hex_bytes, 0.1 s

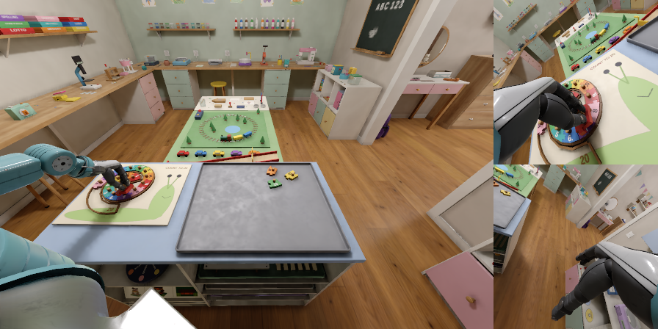R 521 177 -139, 0 100 0, 49 0 87, 96, tips 15 -12 123, 21 106 124, 4 106 125. L -458 454 413, 12 99 -5, 12 -6 -99, 3, tips 16 -36 125, 24 -53 126, 7 -55 126. Base. Head 29 41. Camera 529, 0 65 76, 100 0 0

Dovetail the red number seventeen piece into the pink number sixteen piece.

8008008008008008000008008008008008008008008008006B87867D581082B6BDFFB800800800800800800800800800800800800800800
